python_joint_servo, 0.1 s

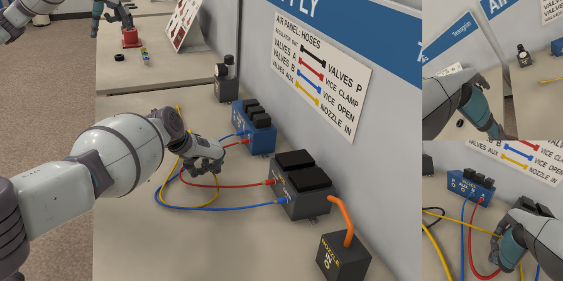R joints 148 59 -119 110 -115 51 -108, 793 -272 30, 3 17 -99, 99 -12 1, 0, tips 23 49 132, 29 62 134, 9 56 78. L joints 125 68 -56 116 72 -101 54, 678 380 280, 1 0 -100, -97 -25 -1, 85, tips 21 14 152, 22 -129 153, 9 -54 93. Torso joints 305. Base. Camera 515 -1001 678, 31 77 -56, 92 -38 -1
right.servo_j([2.576, 1.037, -2.084, 1.926, -1.999, 0.892, -1.885])
right.gripper.move(0.000)
right.move_thumb(0.023, 0.049, 0.132)
right.move_index(0.029, 0.062, 0.134)
right.move_middle(0.009, 0.056, 0.078)
left.servo_j([2.175, 1.194, -0.972, 2.019, 1.253, -1.759, 0.935])
left.gripper.move(0.085)
left.move_thumb(0.021, 0.014, 0.152)
left.move_index(0.022, -0.129, 0.153)
left.move_middle(0.009, -0.054, 0.093)
torso.move(0.305)
base.move(0.000, 0.000, 0.000)

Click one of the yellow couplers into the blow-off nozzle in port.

right.move_thumb(0.026, 0.064, 0.125)
right.move_index(0.031, 0.049, 0.126)
left.servo_j([2.172, 1.189, -0.973, 2.022, 1.250, -1.762, 0.952])
left.gripper.move(0.078)
left.move_thumb(0.021, 0.010, 0.152)
left.move_index(0.022, -0.119, 0.155)
left.move_middle(0.009, -0.055, 0.093)
